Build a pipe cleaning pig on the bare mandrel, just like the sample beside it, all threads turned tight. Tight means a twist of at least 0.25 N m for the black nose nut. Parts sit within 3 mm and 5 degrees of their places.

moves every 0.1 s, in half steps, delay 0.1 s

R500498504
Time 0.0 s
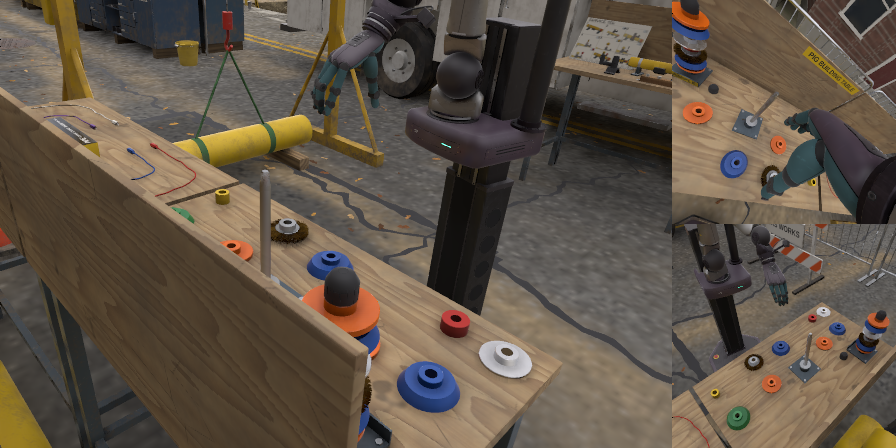C529 R513569498500600500416500445096t515488623i521606624m504606625r487607622l472604602e580485584

B505502500
B517505500
R498500500 B532510500
B541513500
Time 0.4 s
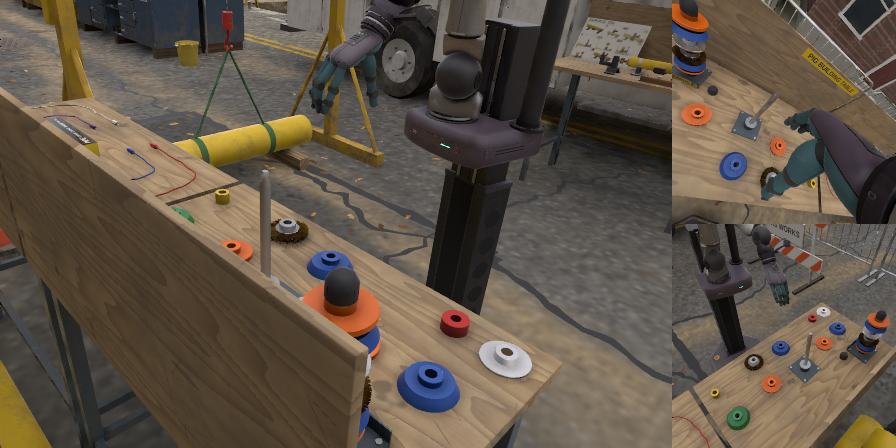C529 R511569496500600500416500445096t515488623i521606624m504606625r487607622l472604602e579485582

B540513500
B529509500
B513503500
hold
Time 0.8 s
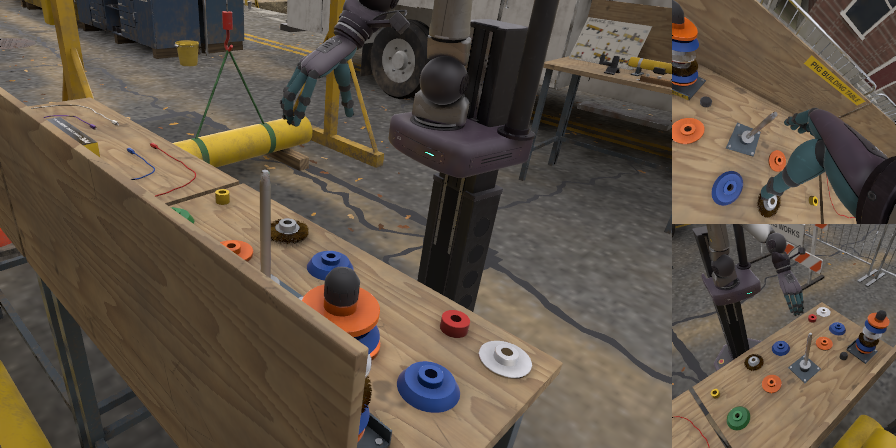C529 R499570482500600501416501445096t515488623i521606624m504606625r487607622l472604602e568485569

hold
hold
hold
hold
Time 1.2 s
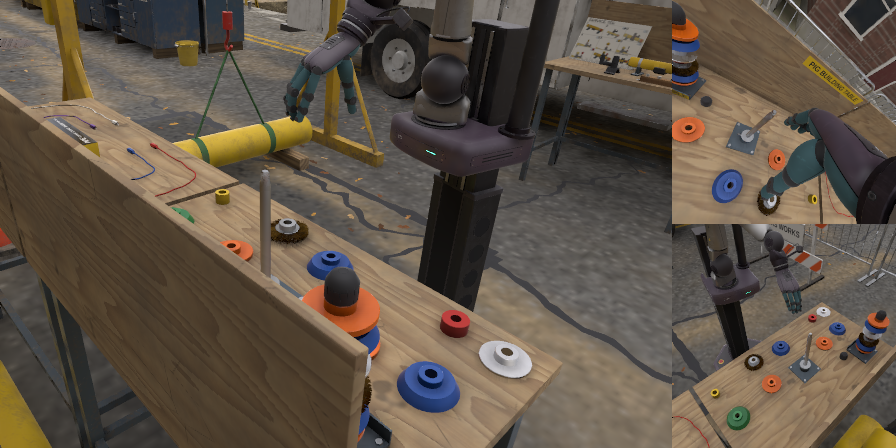C529 R501569484500600500416500445096t515488623i521606624m504606625r487607622l472604602e568485570

hold
hold
hold
Rm500498500
Ri498500500m500481499r500489501l500498501
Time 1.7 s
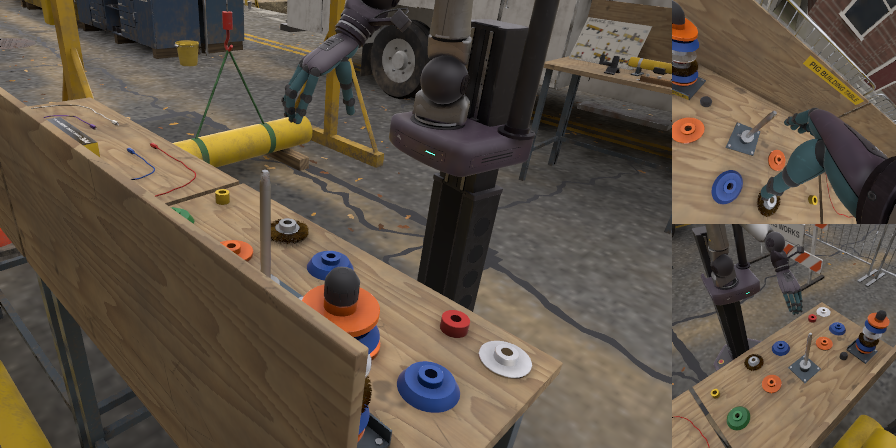C529 R500569483500600500416500445096t515488623i521606624m504606625r487607622l472604602e568485569

Ri496500500m500456485r500458494l502476507
Ri495500500m502445462r502437467l506446496
Rm502460457r503450448l507439468
Ri498500500m502483470l505462455
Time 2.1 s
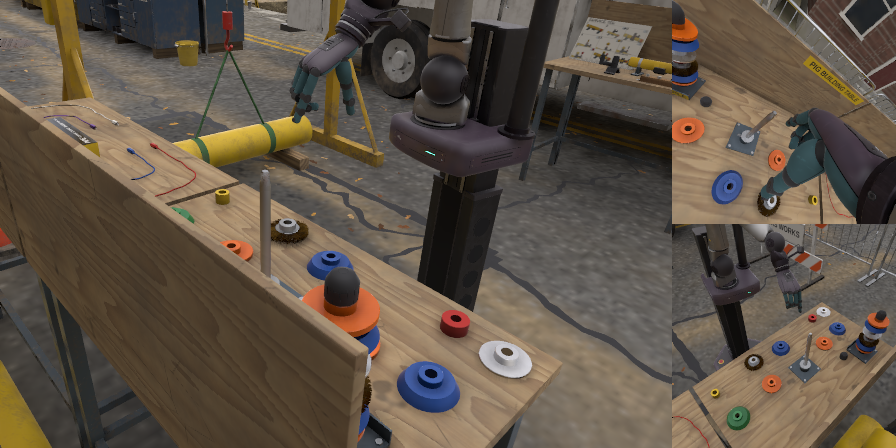C529 R500569483500600500416500445076t515488623i517605624m505552599r488550602l476562605e568485569

Rm501496487l501489465
Rm500499494l500500486
Rt500501500i500499500m500500495r500501495l500501494
R494508506498502500500t500512501i500489501
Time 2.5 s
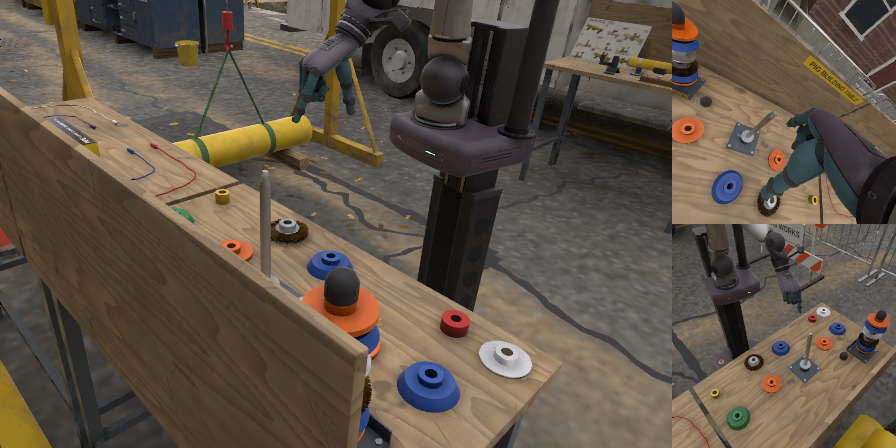C529 R500569483500600500416500445071t515488623i515605624m506544576r490540569l478538562e568485569

R481522511496506498500t500509501i500491501
R463548520490512496500t500508501i500492501
R445572530486518493500t500502500
R430592537482524491500t500511501i500489501m500500499r500500499l500501499
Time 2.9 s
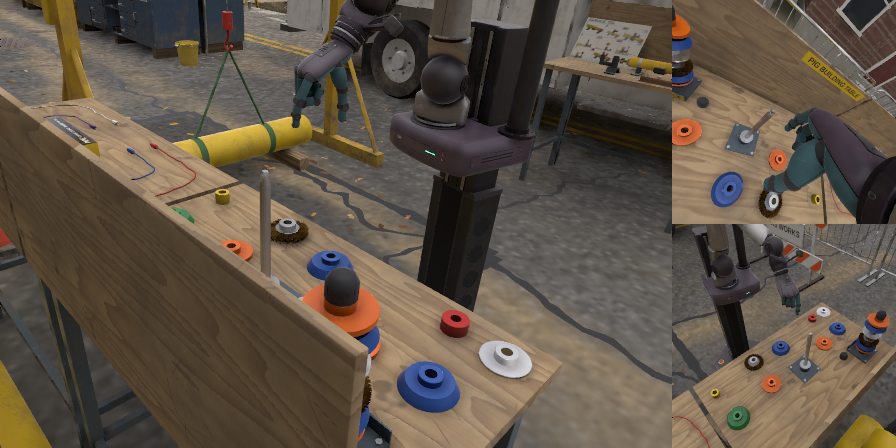C529 R496575485502600497414500450055t515499624i516594626m506544574r490540566l478539560e566485567

R420602541480526491500t500502500i500499500m500499500
R416608542478526489500t500513500i500488500m500500499r500500498l501500499
R416612544478526491500t500498499i500503499m500500501r500500501l501500500
R414612546476526493500r500500501
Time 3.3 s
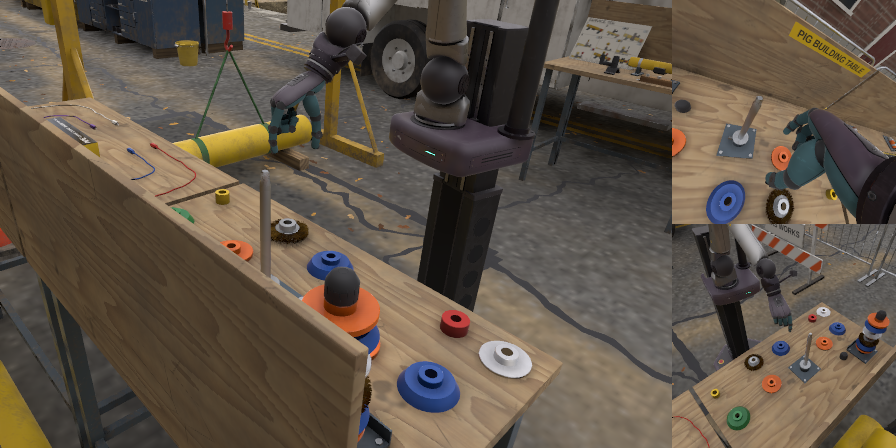C529 R483592490507599485408500462041t515508625i516585626m506543574r490540565l479539559e556488559

R416614546476524493500t500494500l500500501
R418614546476522495500
R418616544476520495500
R420616543476520495500
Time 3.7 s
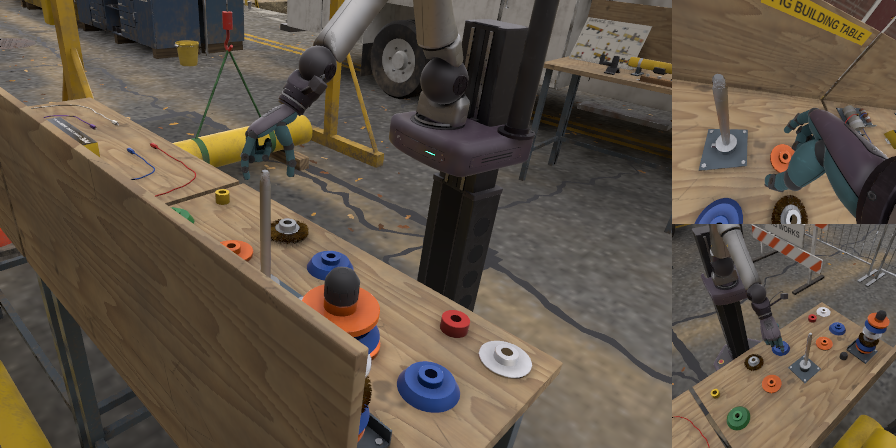C529 R470610496508596473404500473050t515502625i515591625m506544575r490540566l479539560e539494555

R422618541476518495500
R424620541474518495500
R426620541474516497500
R436622537476514497500
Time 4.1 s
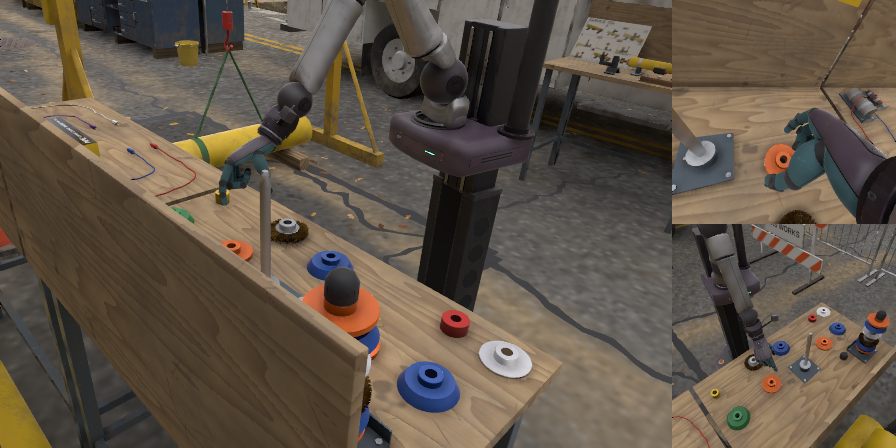C529 R459626501508592462402500482050t515502625i516591625m506544575r490540566l479539560e522503557

R449620530478512497500e391610531
R467606521e417598516
R481582511490504500500
R494554506
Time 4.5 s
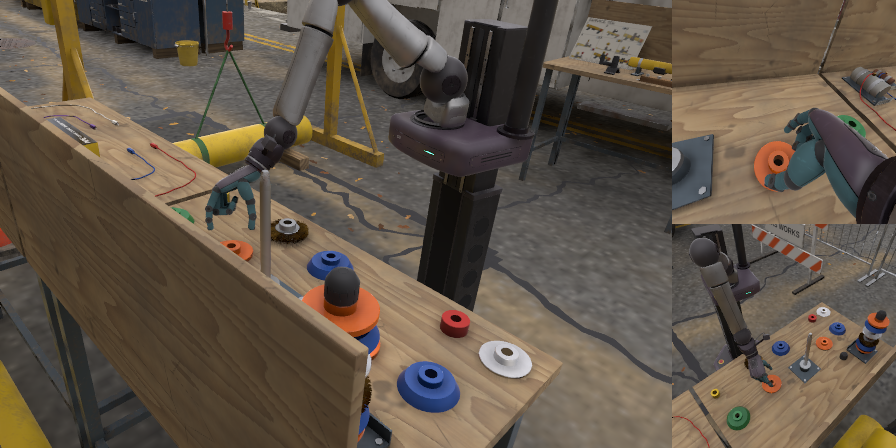C529 R451646505507587451401501487050t515502625i516591625m506544575r490540566l479539560e502523563

R498530504
R500516502
hold
hold
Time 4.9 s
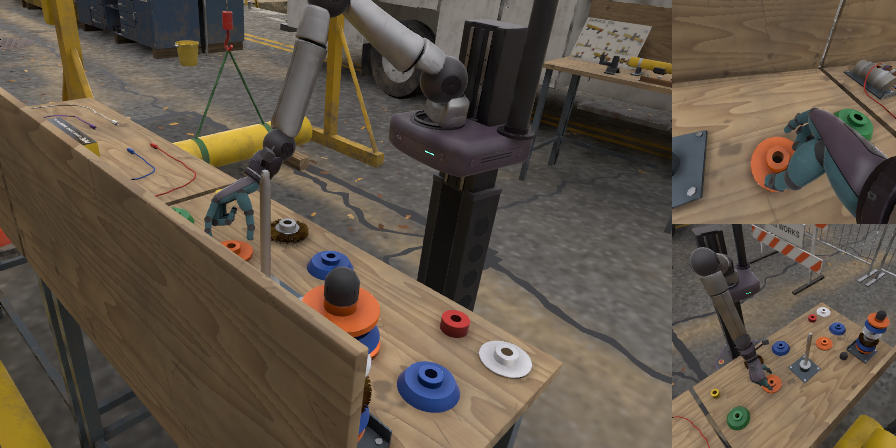C529 R450649505506586450401500488050t515502625i516591625m506544575r490540566l479539560e499526564

hold
hold
R502498502
hold
R504496504
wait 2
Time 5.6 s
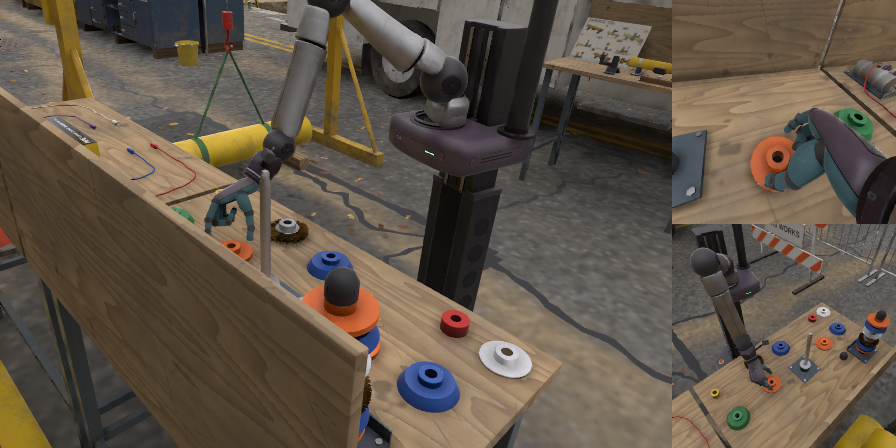C529 R450650505506587450401500488050t515502625i516591625m506544575r490540566l479539560e499527563

hold
R502502500i500497501
R504520500500502500500t500511500i500486501
R506538498
R506540498t500510500
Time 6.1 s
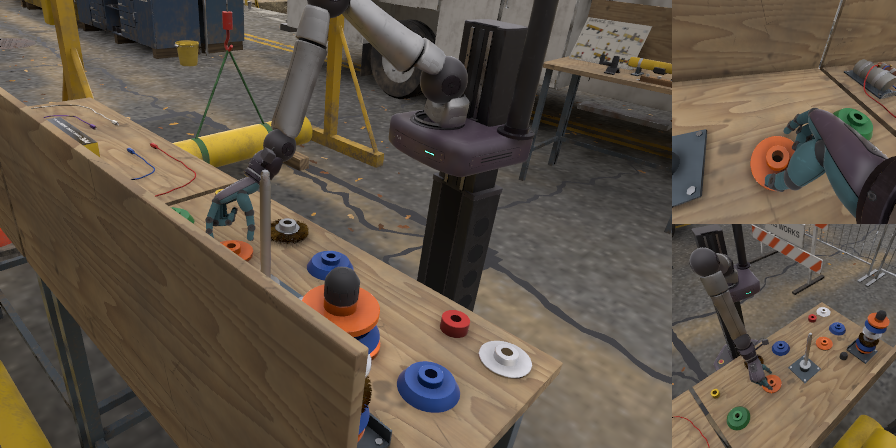C529 R451651505506586450401500488041t515507625i515583626m506544575r490540566l479539560e498528562

R504528498t500509499i500488499
R504514500t500509500i500494500
Rt500509500i500493500
Rt500499500i500498499
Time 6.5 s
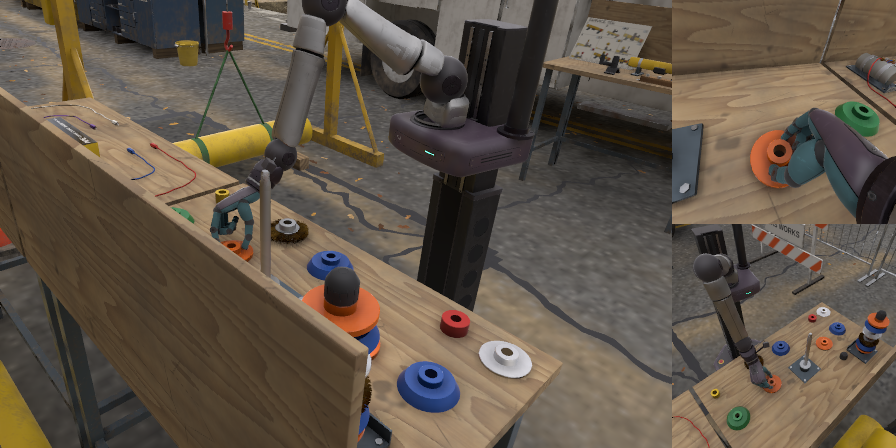C529 R451655505506586450401500489025t515518624i515572626m506543575r490540566l479539560e497531561

Rt500507499i501487497m500500498r500500498l500500499
Rt501518495i503477493m500500497r500500497l500500497
Rt502527493i504473491m500500497l501500497
Rm500500497r500500497
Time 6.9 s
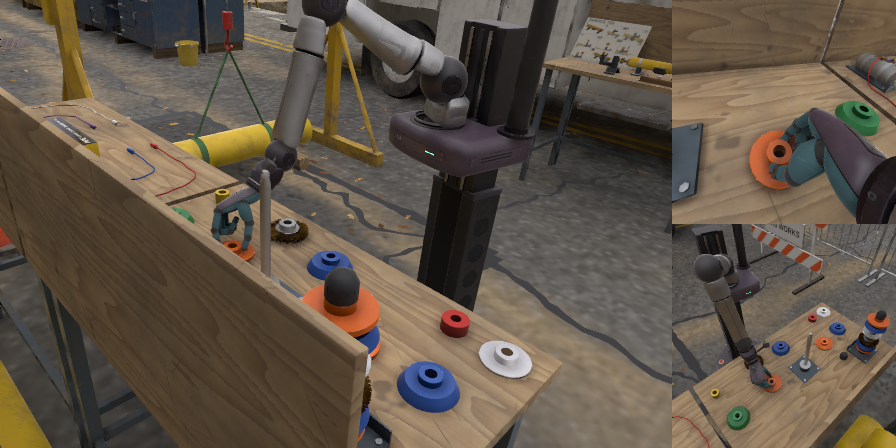C529 R451656505506587450401500489022t516519624i516569625m506544572r490540564l479539558e497531561

R502496500t502529492i503472490m500500497r500500497l501501498
R502486500t502528492m500500497r500500497l500500498
R502468498m500500497r500500497l500500498
R506440494m500500497r500500497l500500498
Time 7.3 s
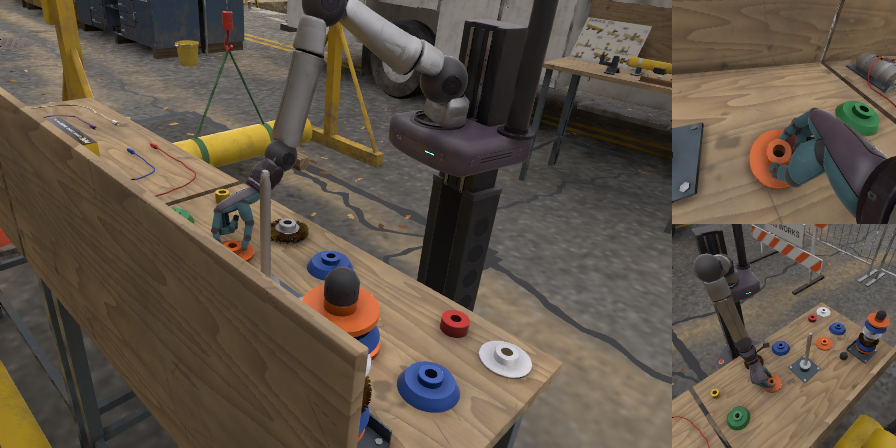C529 R451655505506587450401500489021t514520624i518569625m506544569r490540561l479540555e497531561

R511410488500498502500
R517386479t505528492m500500497r500501498l500501498
R523372471500496500500
R528364465500494500500
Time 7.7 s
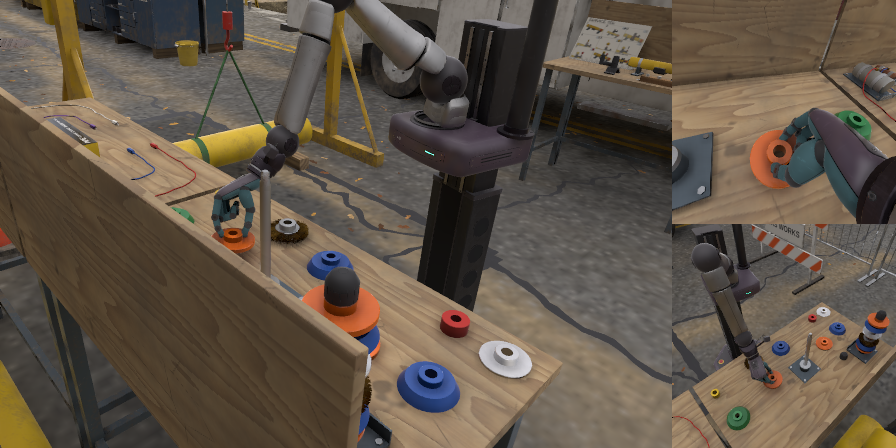C529 R453642503506587450401499488021t514520624i518569625m506544565r491541558l479540553e506518562

R530364463t506528492m500501498r499501498l500501499
R532362461500494500500
R532364461500494500500
R532362459500494500500r500502499l500501499
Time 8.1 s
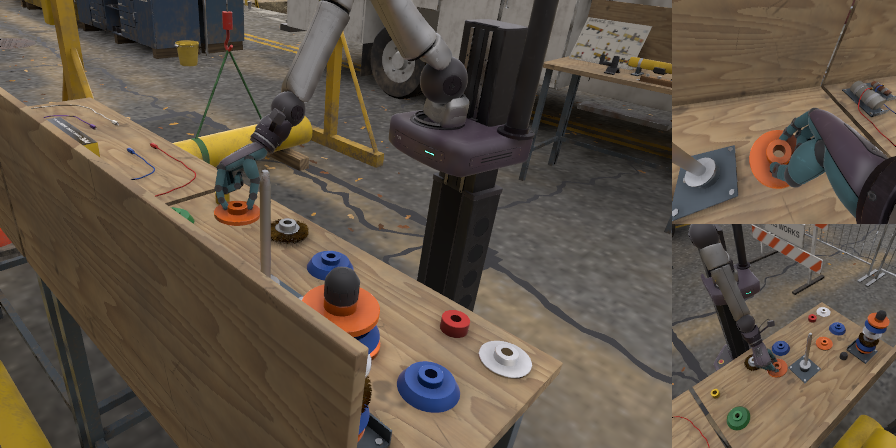C529 R456623497507587451401500486022t515520624i518569625m506545563r490542556l478541552e516507564

R534364459500494500500
R534364457500494500500
R536366454500494500500
R536370446500494500500
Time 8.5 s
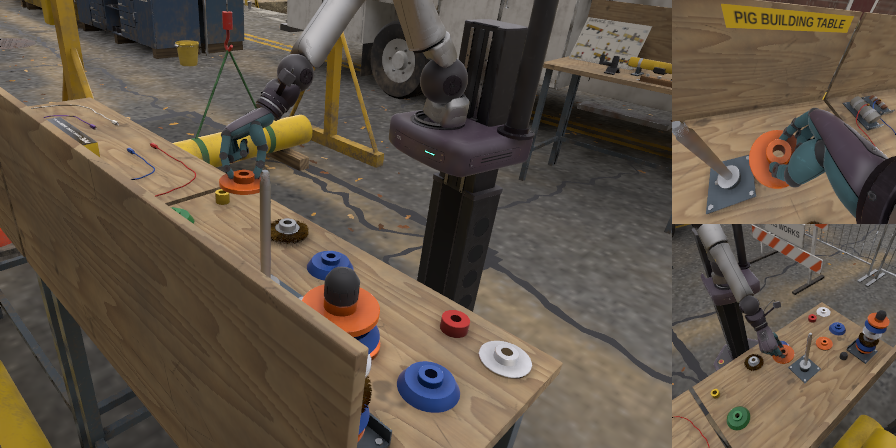C529 R462600490508587451402500482022t516520624i518569625m506545563r490543556l478542551e533495568

R539376438500494500500
R542394422500494498500
R544418412500494500500
R544456406
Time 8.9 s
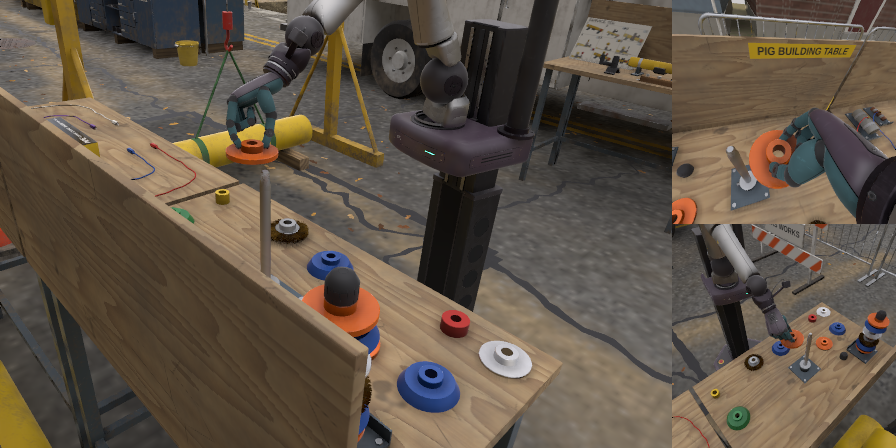C529 R467583481510587451402500480022t516520624i518569625m506545563r490543556l478542551e541491567

R542490408498496500500t505528492
R533514425
R522524449
R513522475
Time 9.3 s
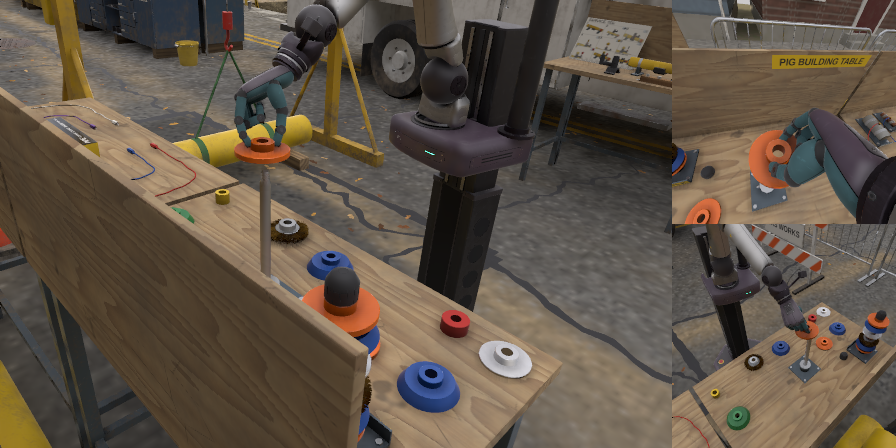C529 R474579467511587452403500477022t517520624i518569625m506545563r490543556l478542551e544491559

R507514488
hold
hold
hold
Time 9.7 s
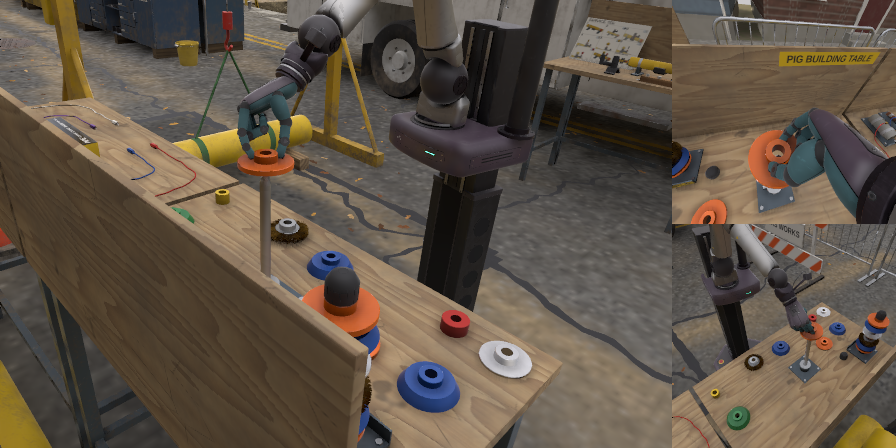C529 R475582463511587451403500477022t518520624i518568625m506545563r490543556l478542551e544492555

hold
R500510506
R498524508
R498540508
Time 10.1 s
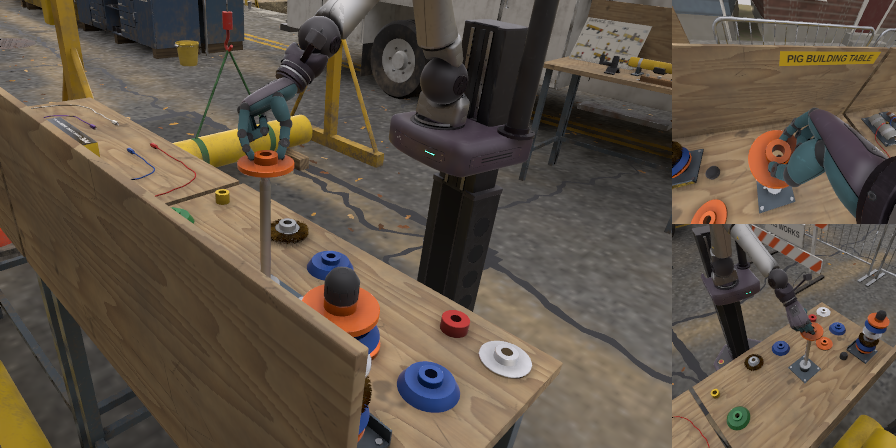C529 R475583463511587451403500477022t518520624i518568625m506545563r490543556l478542551e544492555

R498552506
R500566506
R502582504
R500602504
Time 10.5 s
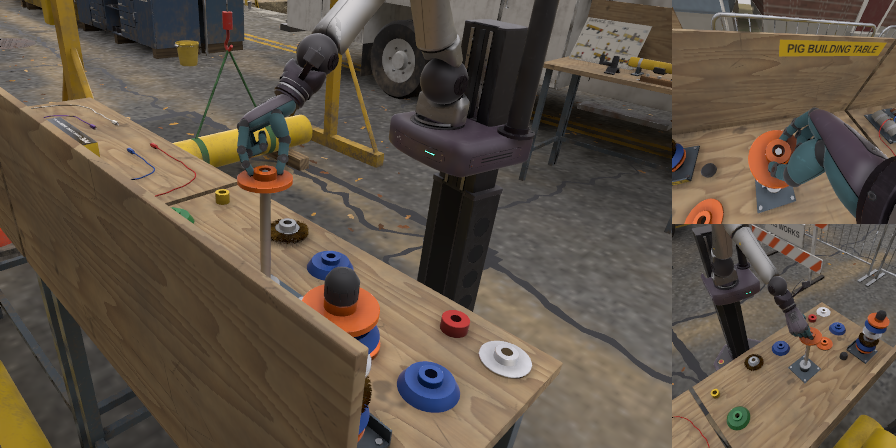C529 R475593463511586451403500477022t518520624i518568625m506545563r490543556l478542551e541495550

R500620504
R500632504e470556413
R502638504e470566405
R502640504e470574405
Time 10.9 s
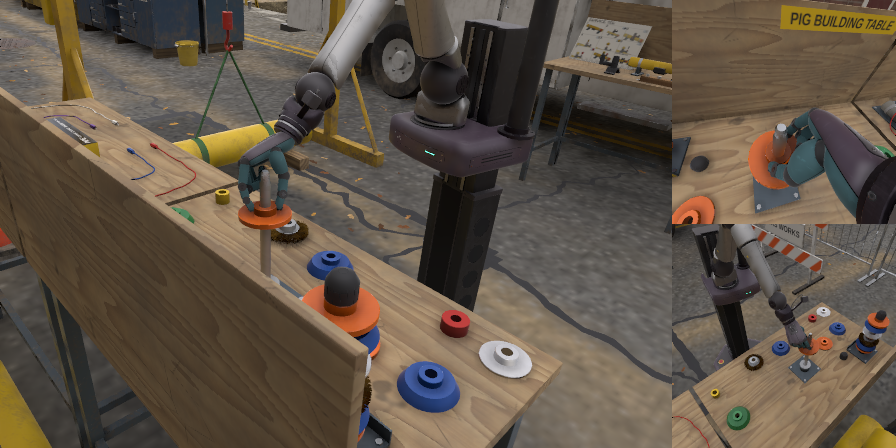C529 R475613463512586451403500477022t518519624i518568625m506545563r490543556l478542551e536503538

R502640504e468582408
R502634504e468586416
R502622504e471586427
R500600504e477574441
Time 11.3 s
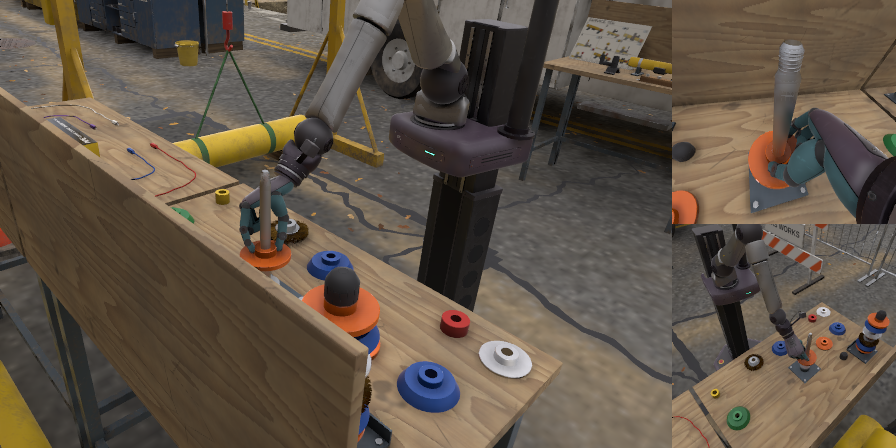C529 R475632463512587451403500477022t518520624i518568625m506545563r490543556l478542551e532512527

R500572504
R500542504
R502520504
hold
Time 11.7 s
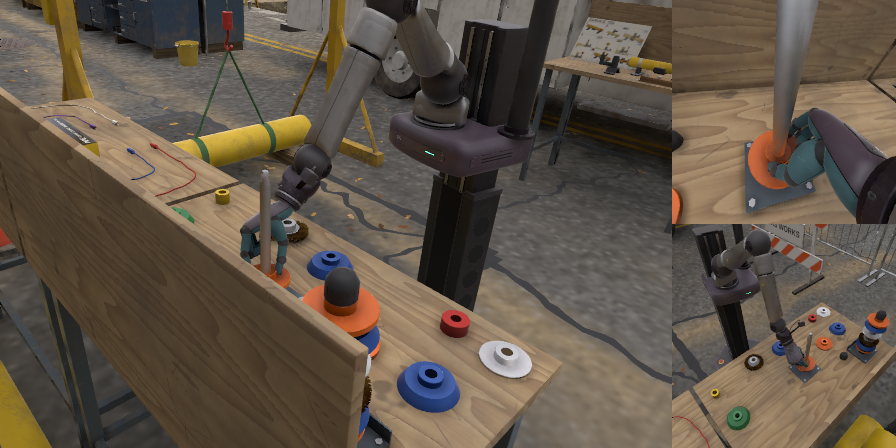C529 R475644464511586451403500477022t518519624i518568625m506545563r490543556l478542551e529522519

hold
hold
R500498504t502522495i501479494
R500496506t501508499i500493499
R497488516t500499500i500501500
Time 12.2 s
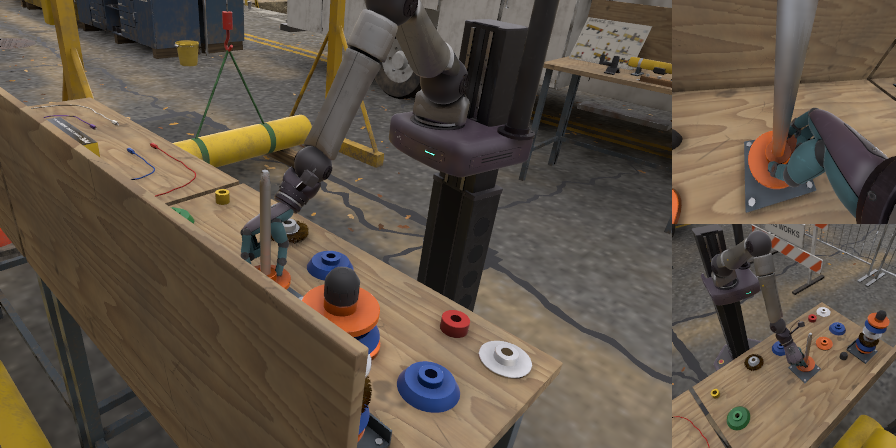C529 R475644464511587451403500477022t518519624i517569626m506545563r490543556l478542551e529523519

R497482528t500497500i501503500
R506476548500504500500t500495500i501504500
R521474565500506500500t498485500i499518500m500499505r500498504l500498503
R555474576500510500500t497484500i498520500m500498507l501497505
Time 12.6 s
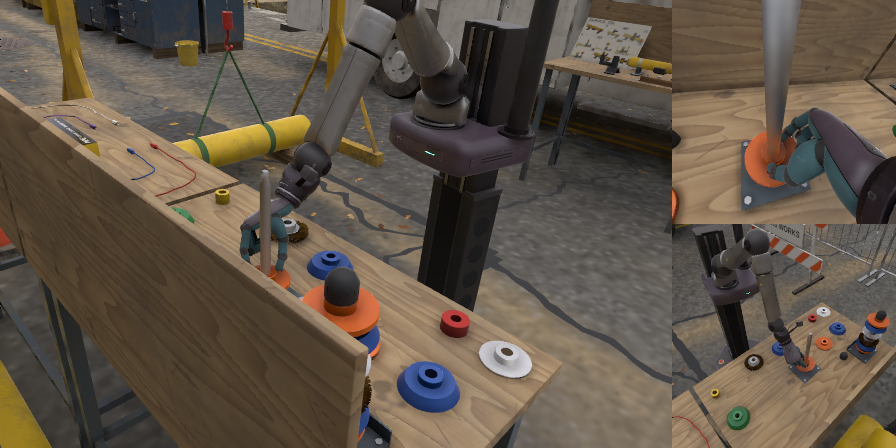C529 R475642468511587451402500478029t518515624i518573626m506545563r490543556l478542551e530519522

R586476584500512500500t498489500m500498508r500498507l500499503
R608478589500514500500t498496499i498506499m500500506r500500504l501499505
R618482593500516500500t499500500m500501504r500500502e580460494
R618490593500516500500t499500500r500500502l501499504e575470489
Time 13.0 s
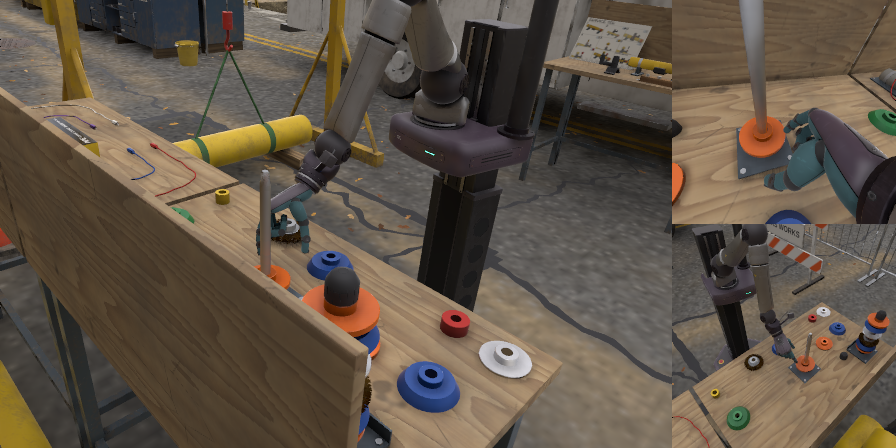C529 R487638481508587450401500484051t516502624i516592625m506543572r490541562l478540557e540512523

R612500589500514500500r500500502l500500502e565482485
R591520574502512500500m500500501r500500502
R568540557r500500502
R540552536500506500500
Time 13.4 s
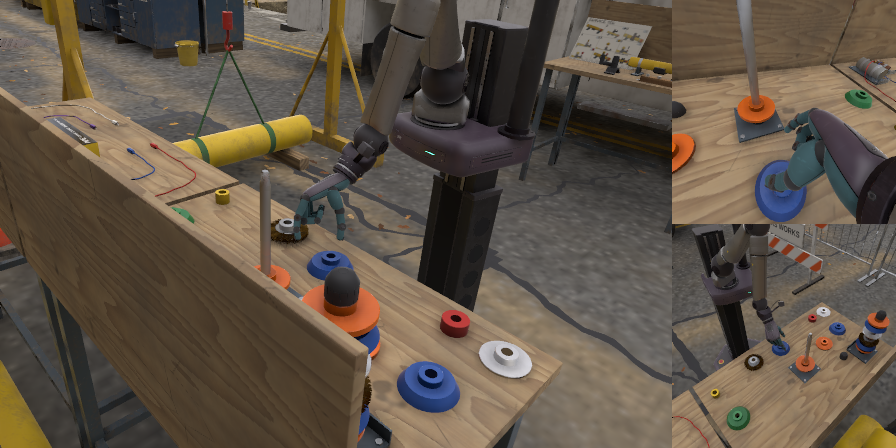C529 R502638492504587450400500491051t515502624i515592625m506543574r490541564l479539559e547510521

R521550521r500499501
R510538510
R506524506
R502512504
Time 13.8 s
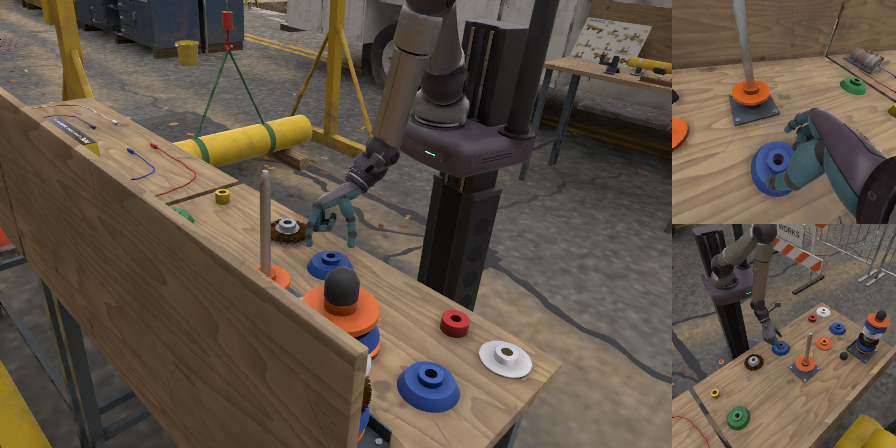C529 R507646497503587450400500494051t515502624i515592625m506543574r490540566l478539559e546517514

hold
hold
hold
hold
hold
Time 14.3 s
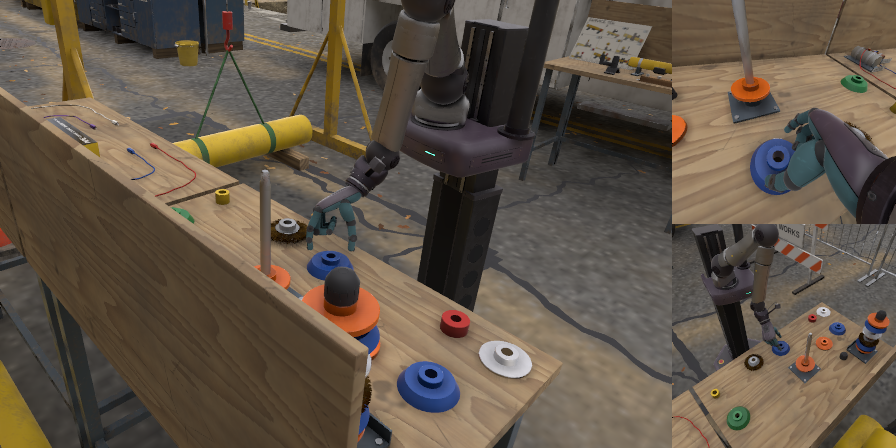C529 R507648497503587450400500494051t515502624i515592625m506543574r490540566l479539559e545519513

R502520500t500512500i500487500
R502540500
R502544500500500498500t500511500i500488500
R502532500t500510500i500488500
Rt500509500i500488500
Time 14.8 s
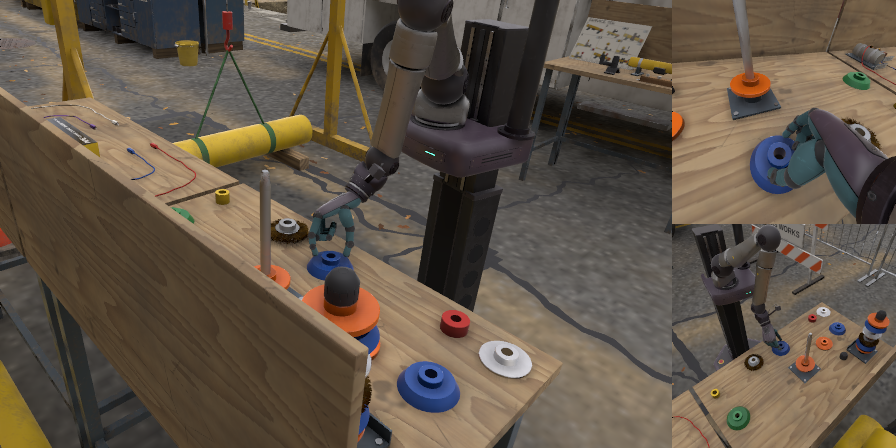C529 R507652496503587450400500494034t515513624i515579625m506543574r490540566l479539559e543524510

Rt500509500i500495500
Rt499506500i500499500
Rt500507498i501489497m500500499r500500499l500500499
Rt501517496i503478494m500500497r500500497l501500497
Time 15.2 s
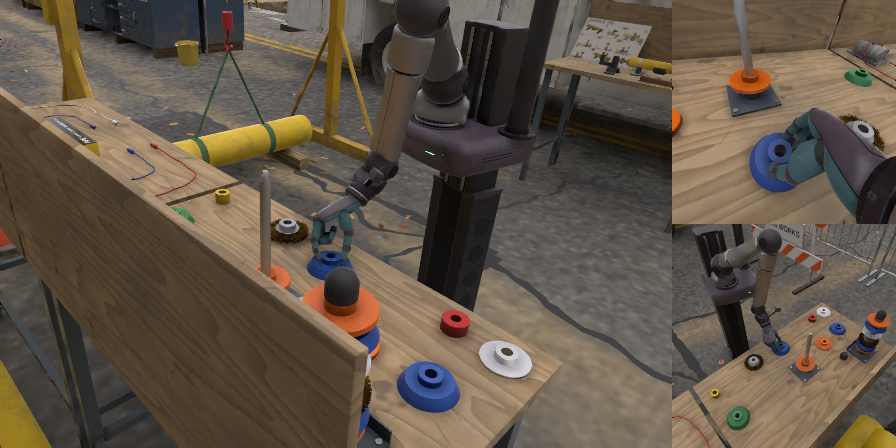C529 R508653496503587450400500494023t516520625i515573626m506543574r490540566l478539559e542525509

Rt501525492i504471490
Rt501526493i503474492m500500497r500500497l501501497
R502498502t501528492i503473491m500500497r500500497l501500498
R500488502m500500497r500500497l500500498
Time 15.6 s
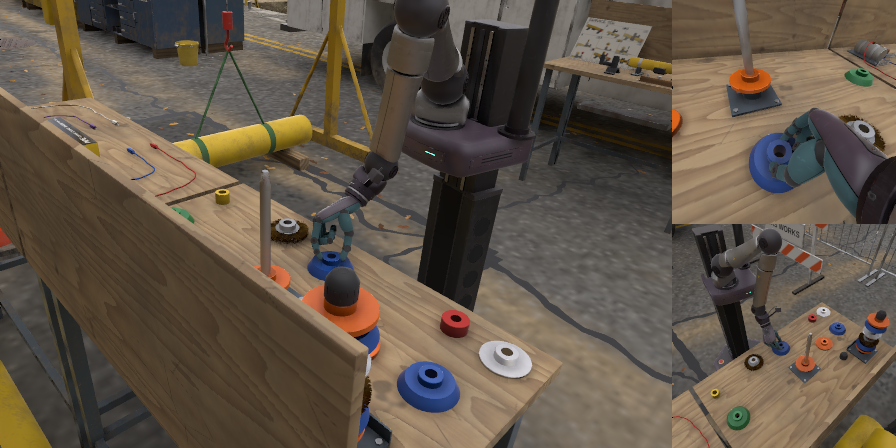C529 R508654496503587450400501494021t516520624i516569625m506544570r490540562l479540556e542525509

R500472502m500500497r500500497l500500498
R496440496t502524494i503476493m500500497r500500497l500500498e529440533
R492412492500498502500t501515497i501484496m500500497l500501498
R487386483500496500500t501511498i500487497m500500497r500501498l500501498
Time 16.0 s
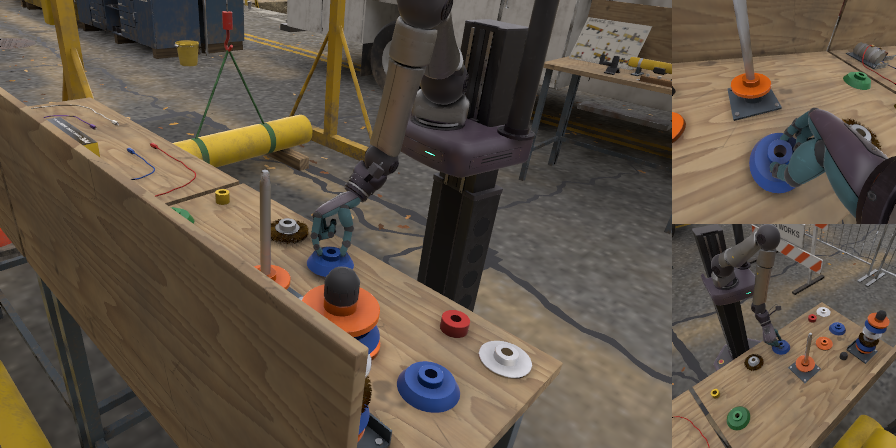C529 R507649496504587450400501494021t515520624i516570625m506544567r490540559l479540553e544522511

R481372477500494500500t502515497i501484496m500500497
R475364473500492500500t502518496i502482495m500501498l500501499
R473362471500492500500t502521495i503479494r499501499l500501499
R473360469500492500500t502524494i504476493m500501499
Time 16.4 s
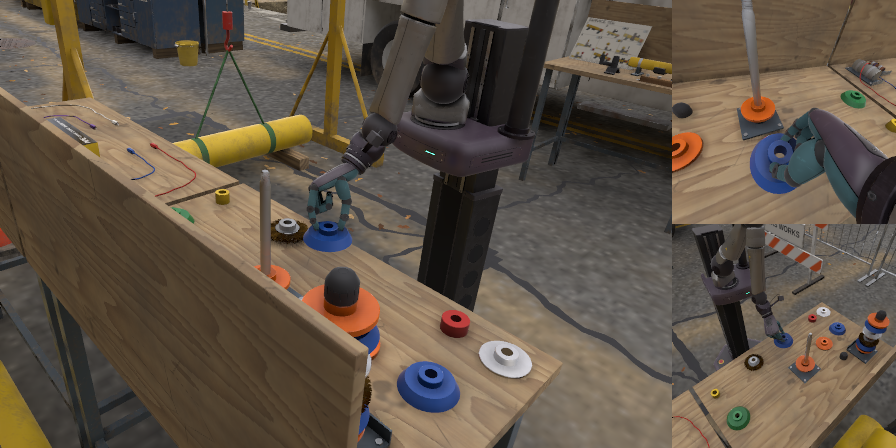C529 R504627491505587451400500490022t515520624i514569625m506544563r490541557l478541551e553500530

R473360467500492500500t503527493i505474491r500501499
R473360467500492500500t503528492i505473490r500502499
R471360467500492500500
R469362467500492500500
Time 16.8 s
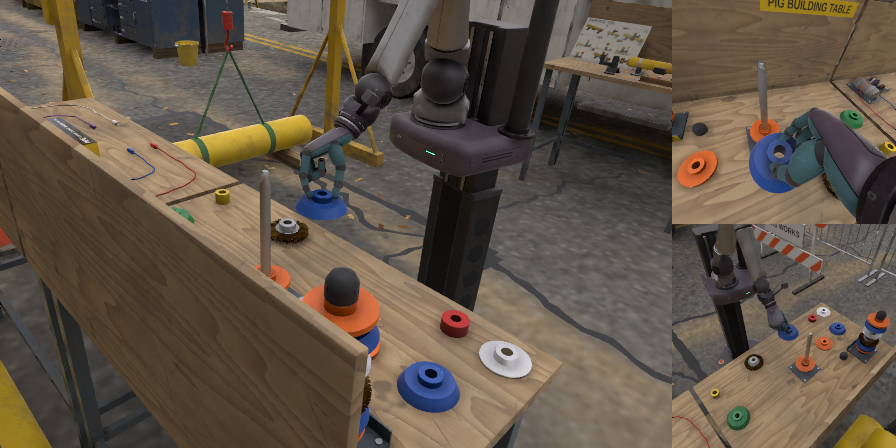C529 R500606485507587451401501486022t515520624i517569625m506545562r490543556l478542551e561490549

R466364462498492500500
R460368458498492500500
R450374452498492500500
R436394443500492502500
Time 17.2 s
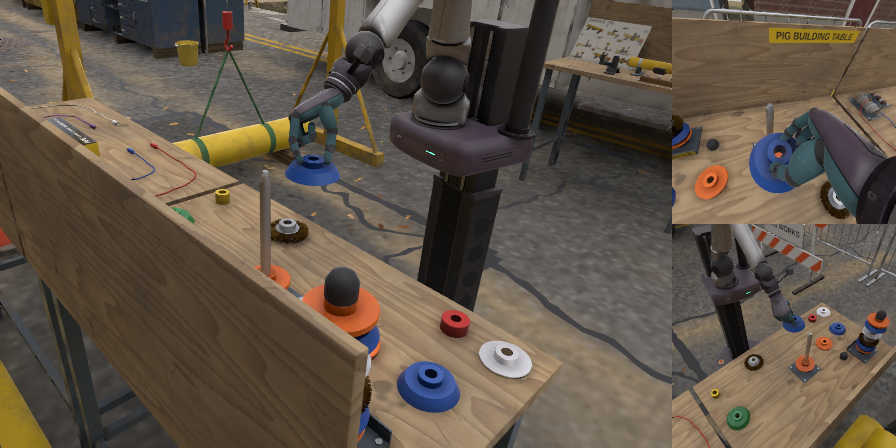C529 R494585478510587451402501482022t515520624i517569625m506545562r490543556l478542551e564487560

R425418435500492502500
R417458432500494500500
R417490434498494500500
R432514449t505528492
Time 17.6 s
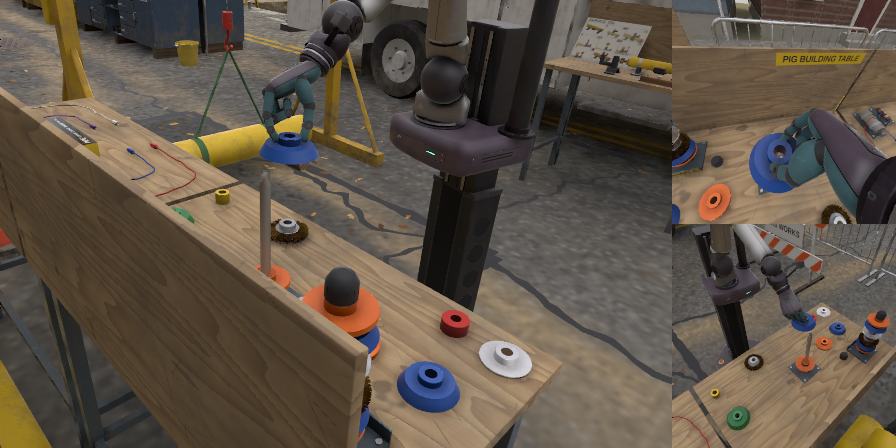C529 R483576469511587452402500478022t515520624i517569625m506545562r490543556l478542551e559488558

R453522466498496500500
R475520483
R488512493
R494506500
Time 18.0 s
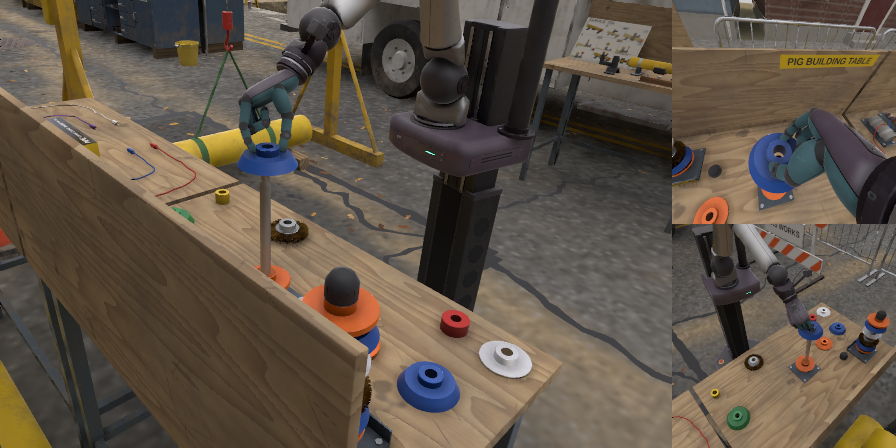C529 R476579463512587452403501476022t517520624i517569625m506545562r490543556l478542551e550491552

hold
hold
hold
hold
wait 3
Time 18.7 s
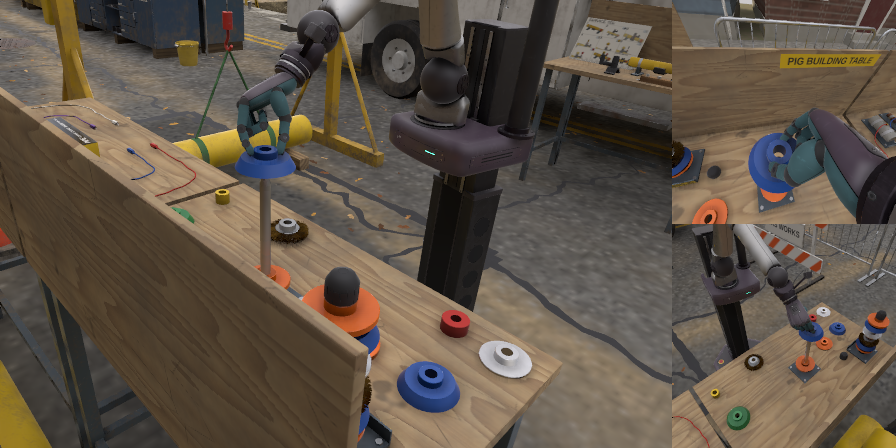C529 R475580463512587452403500476022t517520624i517569625m506545562r490543556l478542551e549492551

hold
R500512506
R498528506
R498546506
R498558506
R500578504
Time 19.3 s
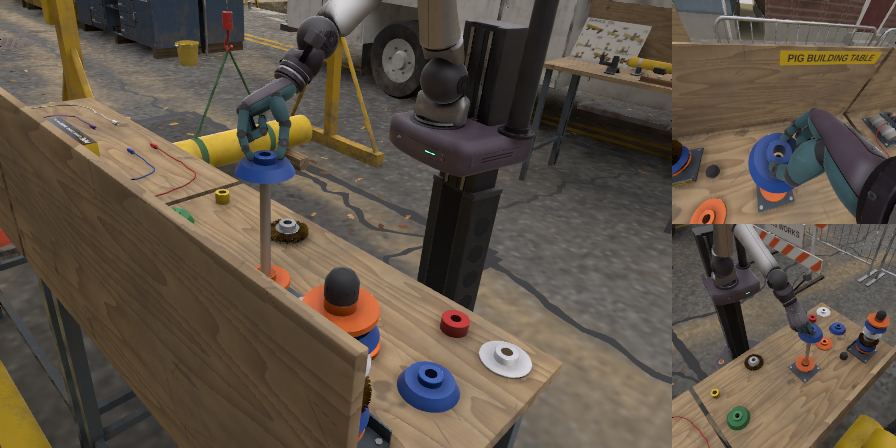C529 R475584463512587452403500476022t517520624i517569625m506545562r490543556l478542551e547492550

R502596504
R502618504
R500632504
R502642504
